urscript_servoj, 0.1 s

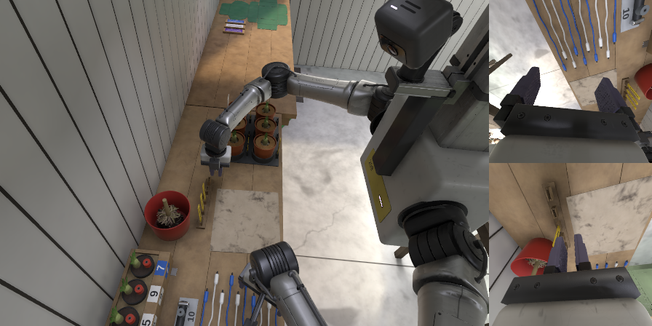R joints 80 31 -89 93 82 -86 -28, 550 -129 168, -1 0 -100, -100 -1 1, 16. L joints 119 64 -125 132 93 -75 -56, 379 287 249, 0 0 -100, 87 -50 0, 94. Torso joints 510. Base. Camera 449 498 956, 1 -65 -76, -100 -8 6
servoj([1.3937, 0.5437, -1.5601, 1.6206, 1.4233, -1.4992, -0.4946]) # right
rq_move(211) # right
servoj([2.0709, 1.1084, -2.1811, 2.3083, 1.6293, -1.3138, -0.9697]) # left
rq_move(1) # left
set_torso([0.510])
set_base([0.000, 0.000, 0.0000])

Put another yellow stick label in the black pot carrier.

servoj([1.3876, 0.4195, -1.5538, 1.4216, 1.4163, -1.4876, -0.5693]) # right
servoj([2.0710, 1.1093, -2.1809, 2.3088, 1.6298, -1.3132, -0.9700]) # left
set_base([0.000, 0.000, -0.0004])
